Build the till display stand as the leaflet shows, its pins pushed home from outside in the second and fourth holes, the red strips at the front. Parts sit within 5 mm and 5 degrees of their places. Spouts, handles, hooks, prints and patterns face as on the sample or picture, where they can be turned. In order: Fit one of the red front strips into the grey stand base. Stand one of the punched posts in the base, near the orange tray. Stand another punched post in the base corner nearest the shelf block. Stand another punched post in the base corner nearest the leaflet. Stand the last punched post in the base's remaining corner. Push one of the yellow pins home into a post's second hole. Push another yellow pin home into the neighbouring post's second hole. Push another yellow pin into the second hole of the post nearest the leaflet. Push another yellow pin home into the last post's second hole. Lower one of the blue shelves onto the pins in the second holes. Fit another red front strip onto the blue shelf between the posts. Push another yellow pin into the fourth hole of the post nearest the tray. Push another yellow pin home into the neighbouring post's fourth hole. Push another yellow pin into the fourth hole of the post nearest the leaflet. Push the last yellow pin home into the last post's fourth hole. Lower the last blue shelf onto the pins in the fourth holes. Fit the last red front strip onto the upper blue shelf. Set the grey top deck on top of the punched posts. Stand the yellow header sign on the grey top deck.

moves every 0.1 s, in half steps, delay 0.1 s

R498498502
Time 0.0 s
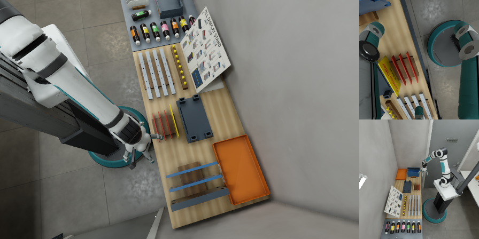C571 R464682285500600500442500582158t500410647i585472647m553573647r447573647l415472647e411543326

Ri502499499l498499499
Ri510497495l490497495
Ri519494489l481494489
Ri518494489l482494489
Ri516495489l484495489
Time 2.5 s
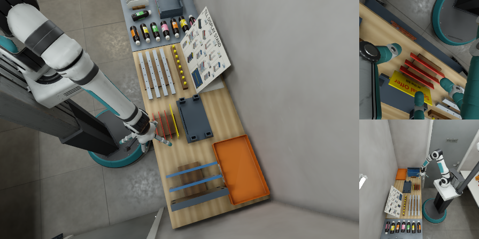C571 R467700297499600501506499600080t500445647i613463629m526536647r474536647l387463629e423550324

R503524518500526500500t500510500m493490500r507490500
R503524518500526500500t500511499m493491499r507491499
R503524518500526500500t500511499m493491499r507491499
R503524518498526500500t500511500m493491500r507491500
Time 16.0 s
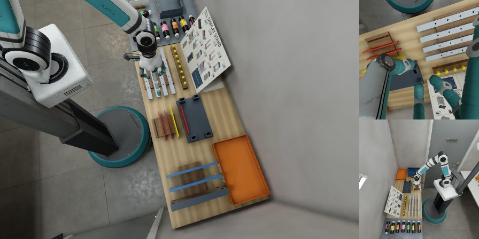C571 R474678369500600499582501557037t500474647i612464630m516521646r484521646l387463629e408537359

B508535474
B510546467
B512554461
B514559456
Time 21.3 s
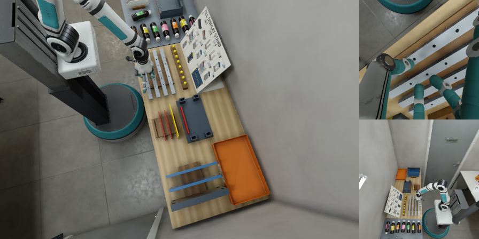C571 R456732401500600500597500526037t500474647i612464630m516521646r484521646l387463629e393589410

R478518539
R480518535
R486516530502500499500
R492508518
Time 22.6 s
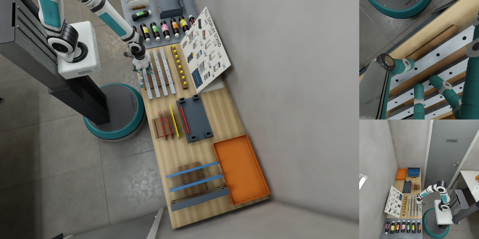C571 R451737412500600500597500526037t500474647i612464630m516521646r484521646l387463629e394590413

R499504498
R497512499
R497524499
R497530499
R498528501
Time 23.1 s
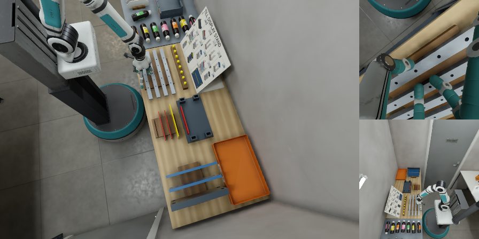C571 R451740412500600500597500526037t500474647i612464630m516521646r484521646l387463629e397591413

R498520501
R499510498
hold
Rm500501501r500501501
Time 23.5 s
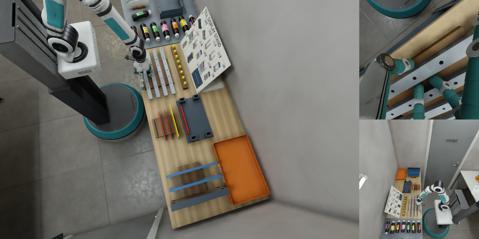C571 R451745412501600500597499526036t500474647i612464630m516520646r485520646l387463629e401593413

R497504499500498500500t500502500i501499499m499500501r500500501
Rt500505500m497498501r502497501
Rt500501500m497497501r503497501
R496504497i501500499m497496500r503496500
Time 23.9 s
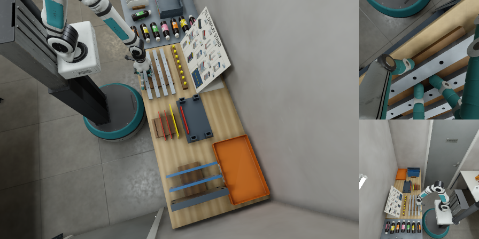C571 R451744412501600500596499527034t500474648i612463630m515520647r485519647l387463629e401593413

Rt500500499m496496500r504496500
Rm496496500r504496500
Rm496496500r503496500
Rm496496500r504496500
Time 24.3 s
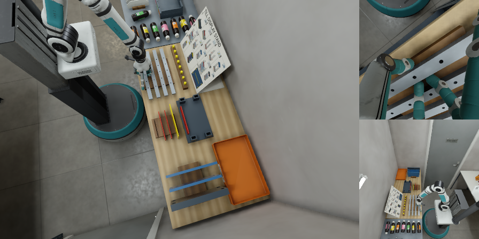C571 R451744412502600500596498527028t500473647i611464631m512515647r489515647l387463629e400593413

Rt500502499m499499499r501499499
Rt500513494i500500499m494493495r506492495l502501502
Rt500523488i497501502m489486489r511485489l504502504
Rt500529482i495502504m487480484r514480484l507502506
Ri495502504m490481487r511480486l507502506
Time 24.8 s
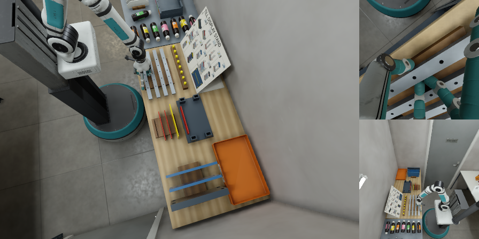C571 R451745412501600500596499527021t500474647i607465635m507513645r493513645l389464631e401593413

Ri497501503m489481487r511481486l506502505
Ri498500501l506502505
Rl505502504
Ri498501501m490481486
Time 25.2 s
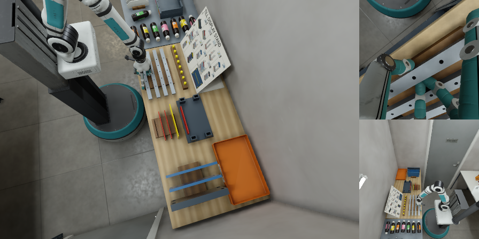C571 R451745412501600500596499527021t500474646i600467640m506513645r493513645l397467638e401593413

Ri496502503
R497502499i495502503l501500501
R497494499
R497484499
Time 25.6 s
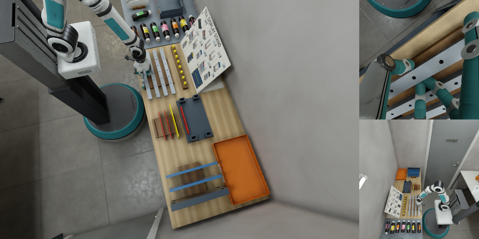C571 R451745412501600500596499527021t500474646i597469642m506513645r493513645l400468640e401593413

R497464499i497501501
R497450499t500523486m489481486r511481486
R497454499i497501501
R499468498i496501502l501500500
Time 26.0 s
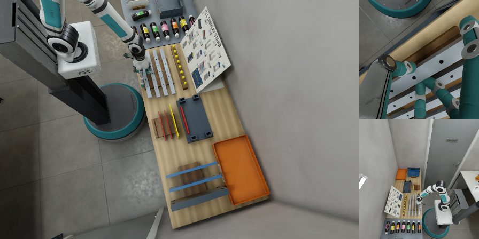C571 R451738412501600500596499527017t500479644i593470644m506513644r494513645l400468640e395590413

hold
Rt500522487l502501501
R499498498l504502503
Rl505502503
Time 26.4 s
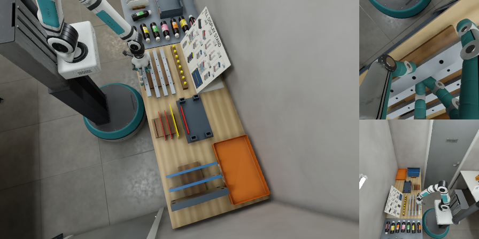C571 R451734412501600500596499527017t500478644i589471645m506512644r494512645l402468641e391589414

R503496496
R516492483496502500500r512482485l501500500
R532486462491504500500l501500500
R551480443486504499500m488482485l502500501
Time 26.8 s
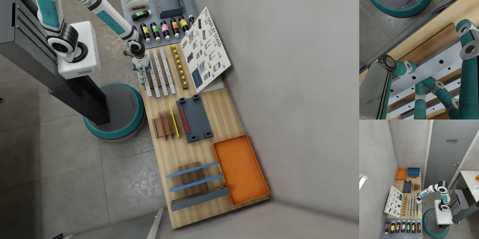C571 R452734410501600499596500527017t500478645i589471645m506512644r494512645l407470644e391589413

R566474428483504498500
R570470422481506499500l503501501
R570466422480506497500
R570464422479506495500
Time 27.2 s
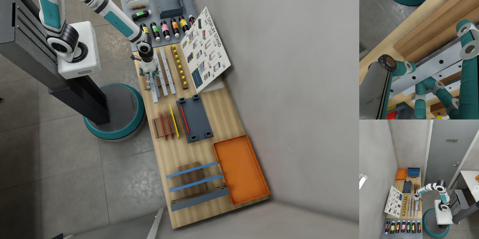C571 R465729396501599488597502523017t500478645i589471645m506512644r494512645l409470644e397591411

R570462422479506495500
R568460423478504496500
R568458423478504496500
R567458421478506493500
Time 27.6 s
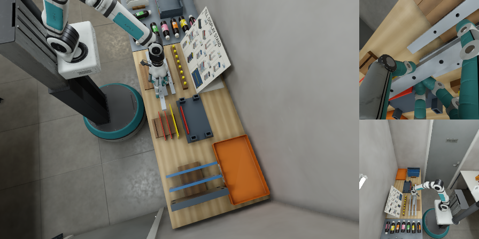C571 R481721379503596473598502519017t500478645i589471645m506512644r494512645l410471645e403594408

R565460422478506493500
R566460424477506494500
R566458424477506494500
R566458424477504494500
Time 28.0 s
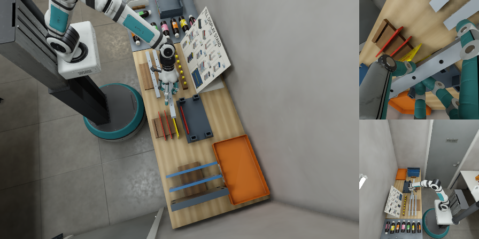C571 R496712361505591458599502514017t500478645i589471645m506512644r494512645l410471645e410599405

R565458422477504494500
R565460422477504494500
R565462422476506493500
R567466421475504491500t500522488m487482485r513482485l501500501
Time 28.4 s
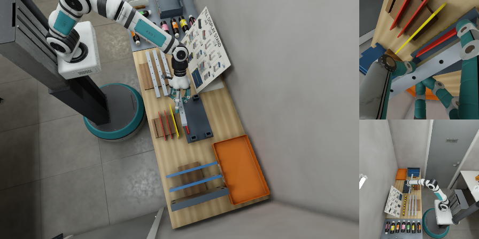C571 R512703342506581441600500510017t500478645i589471645m506512644r494512645l410471645e420608400

R566468420475504491500
R563470419472504490500
R562472417469502489500
R562474417468502487500
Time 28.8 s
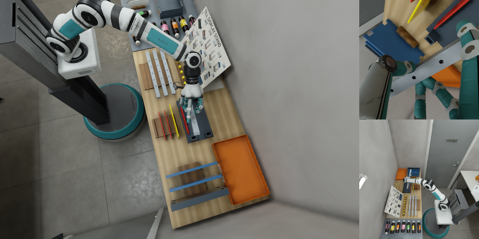C571 R525697326508570429600496507017t500478645i589471646m506513644r494513645l411471645e428617396

R561478415468502487500
R560484413466500487500
R558490417466500487500
R547500434471498488500
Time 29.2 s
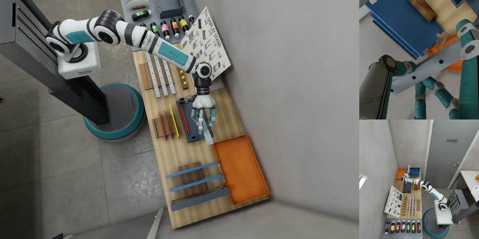C571 R539692306512551415599489507017t500478645i589471646m506513644r494513645l411471646e437634390

R529508453477498492500
R513506477
R503500496495498498500m486482484r514482484
hold
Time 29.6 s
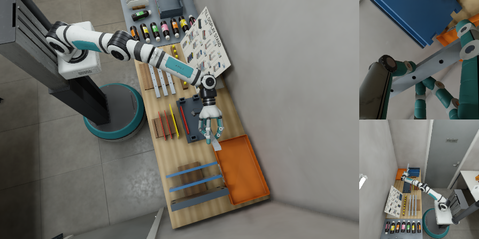C571 R546693295514536408598484509017t500478645i589471646m506513644r494513645l411471646e442651386

hold
hold
hold
hold
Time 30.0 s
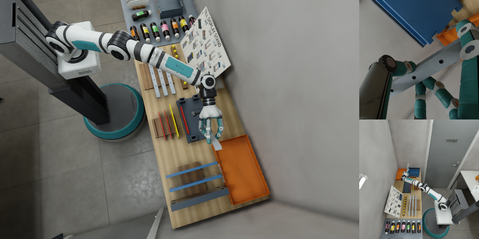C571 R546693295515535408598484510017t500478645i589471646m506513644r494513645l411471646e442651386

R496496505
hold
hold
hold
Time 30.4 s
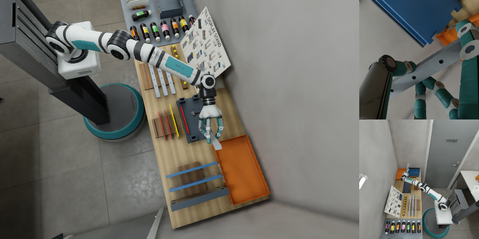C571 R546693296515535408598484510017t500478645i589471646m506513644r494513645l411471646e442650386

R496500502
R497500504
R498502505
R498504505
R497508504502502499500
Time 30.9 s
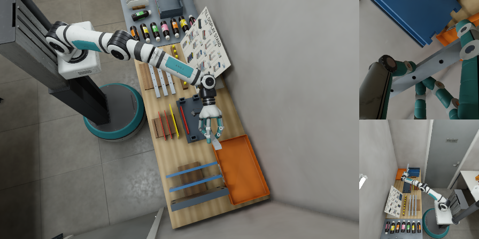C571 R546693296515535408598484510017t500478645i589471646m506513644r494513645l411471646e442651386

R497510499
R494506497500500500500t500521488m485483484
R490502494
R490498494497500499500
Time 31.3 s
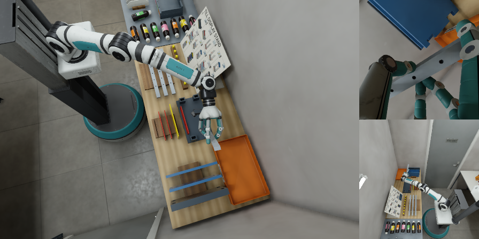C571 R546696296514536408598484509017t500478645i589471646m506513644r494513645l411471646e442652386

R493498499494500501500
R500496518484498504500
R505498536476498506500
R509498547471498509500
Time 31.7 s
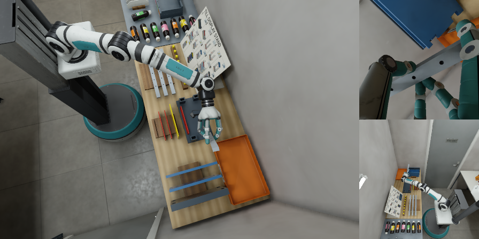C571 R546696297515529405598487511017t500478645i589471646m505513644r494512645l411471646e443652388

R509498547469498510500
R509498547468496508500
R508500545470496507500
R508502536478498505500
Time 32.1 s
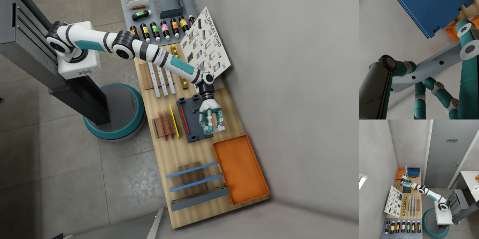C571 R548696306515510402599495515017t500478645i589471646m505513644r494512645l411471646e445656392

R506502524488500502500
R502502512
R499500507498500501500
hold
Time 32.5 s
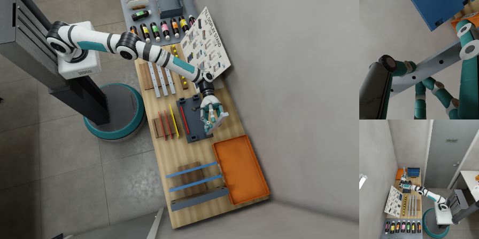C571 R550696311516500401599500516017t500478645i589471646m505513644r494513644l411471646e447661395

hold
Rr515482483
hold
hold
Rm491482487
hold
R496496500
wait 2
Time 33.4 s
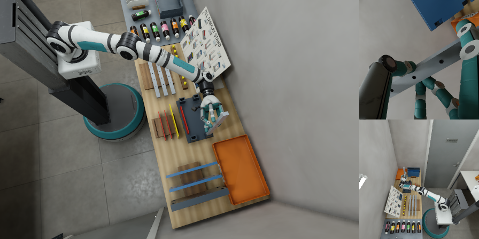C571 R550697312516500401599500516017t500478645i589471646m506512644r495512644l411471646e447661395

hold
R498500501m489482486r514482484
R498506501
R496516502498500501500
R497522504
